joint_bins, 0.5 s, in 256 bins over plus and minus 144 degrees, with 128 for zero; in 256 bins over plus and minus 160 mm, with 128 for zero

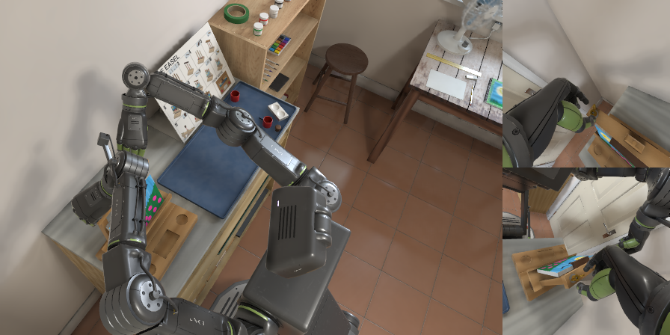R joints 108 7 -71 30 122 -109 -92, 549 -52 374, 16 13 -98, -62 78 0, 15, tips 15 26 124, 15 68 125, 6 44 74, -10 40 66, -21 39 59. L joints 142 16 -123 86 101 -91 120, 533 140 373, 19 -9 -98, -46 -89 -1, 15, tips 15 -25 125, 15 -68 125, 6 -43 74, -10 -41 66, -21 -39 60. Torso joints 421. Base. Camera 49 358 1276, 19 -51 -84, -87 -49 10

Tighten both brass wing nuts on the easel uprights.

125 132 127 138 129 134 133 19 129 131 128 128 123 128 128 128 128 128 128 128 128 128 128 127 127 127 130 128 129 131 8 128 121 128 129 135 128 128 128 128 128 128 128 128 128 128 128 128 128 128
